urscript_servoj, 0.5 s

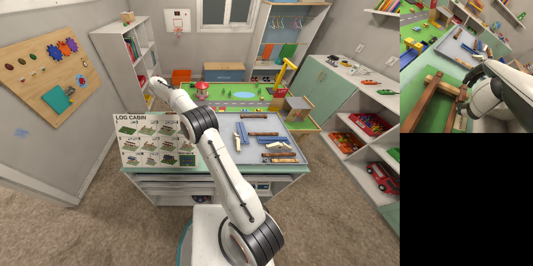R joints -32 51 53 -72 125 88, 665 240 83, 1 -1 -100, -15 -99 0, 63, tips 22 24 177, 34 109 178, 9 109 178, -14 57 88, -31 55 80. Torso joints 427. Base. Head 0 48. Camera 21 158 692, 67 0 -74, 0 -100 0
servoj([-0.5581, 0.8932, 0.9288, -1.2533, 2.1764, 1.5390])
rq_move(136)
set_thumb([0.022, 0.024, 0.177])
set_index([0.034, 0.109, 0.178])
set_middle([0.009, 0.109, 0.178])
set_ring([-0.014, 0.057, 0.088])
set_little([-0.031, 0.055, 0.080])
set_torso([0.427])
set_base([0.000, 0.000, 0.0000])
set_head([0.0008, 0.8366])

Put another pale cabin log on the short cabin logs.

servoj([-0.5580, 0.8867, 0.9156, -1.2720, 2.2041, 1.5125])
rq_move(135)
set_ring([-0.014, 0.057, 0.093])
set_little([-0.030, 0.056, 0.085])
set_base([0.000, 0.000, 0.0001])
set_head([-0.0013, 0.8361])
